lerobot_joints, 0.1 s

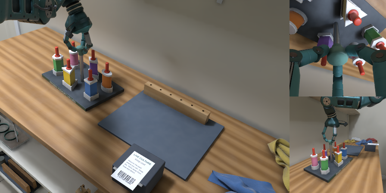R joints -32 60 34 -32 -108 -59, 594 256 183, 12 10 -99, 6 99 10, 32, tips 0 -25 152, 20 12 151, -21 12 152. Torso joints 790. Base. Camera -79 -485 711, 68 41 -61, 58 -81 10
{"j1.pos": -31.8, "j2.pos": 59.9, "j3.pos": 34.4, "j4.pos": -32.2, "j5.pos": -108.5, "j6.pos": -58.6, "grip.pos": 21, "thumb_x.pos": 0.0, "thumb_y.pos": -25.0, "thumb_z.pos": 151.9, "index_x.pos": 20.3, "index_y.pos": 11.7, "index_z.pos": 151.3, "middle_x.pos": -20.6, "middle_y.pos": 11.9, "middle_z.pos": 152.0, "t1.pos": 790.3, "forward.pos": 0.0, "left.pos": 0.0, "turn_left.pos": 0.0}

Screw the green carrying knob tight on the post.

{"j1.pos": -31.6, "j2.pos": 55.4, "j3.pos": 44.2, "j4.pos": -34.3, "j5.pos": -106.4, "j6.pos": -71.7, "grip.pos": 12, "thumb_x.pos": 0.0, "thumb_y.pos": -26.0, "thumb_z.pos": 151.9, "index_x.pos": 21.3, "index_y.pos": 11.7, "index_z.pos": 151.3, "middle_x.pos": -21.6, "middle_y.pos": 11.9, "middle_z.pos": 152.0, "t1.pos": 790.3, "forward.pos": 0.0, "left.pos": 0.0, "turn_left.pos": 0.0}
